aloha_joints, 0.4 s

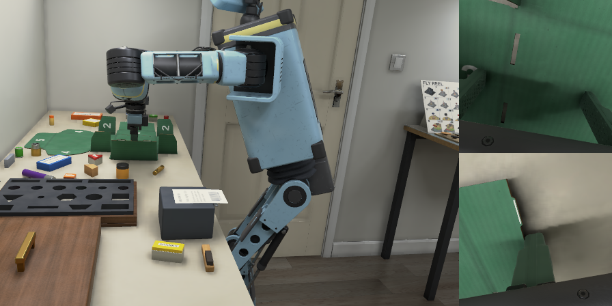R joints 105 36 -98 80 87 -77 24, 564 -227 22, 0 1 -100, 36 -93 -1, 0. L joints 109 29 -107 106 82 -73 100, 439 105 15, 0 0 -100, 36 -93 0, 110. Torso joints 449. Base. Camera -108 1436 434, 15 -95 -28, -98 -18 9
[1.898, 0.502, -1.861, 1.853, 1.438, -1.283, 1.744, 1.00, 1.824, 0.621, -1.704, 1.400, 1.519, -1.351, 0.419, 0.00, 0.449, 0.000, 0.000, 0.000]

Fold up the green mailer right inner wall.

[1.885, 0.505, -1.868, 1.849, 1.421, -1.263, 1.741, 1.00, 1.884, 0.610, -1.707, 1.454, 1.552, -1.386, 0.479, 0.00, 0.448, 0.000, 0.000, 0.000]
